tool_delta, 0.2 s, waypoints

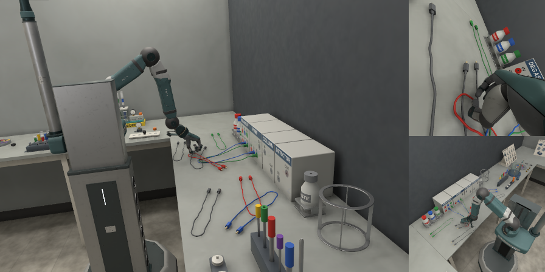R -91 576 1516, 16 97 -21, 79 0 61, 1, tips 18 36 106, 19 58 107, 6 44 68. Base. Camera 588, -2 30 95, 100 8 0

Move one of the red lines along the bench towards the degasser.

R486499476501500502515t499490501i498509501m500501504 B500500500
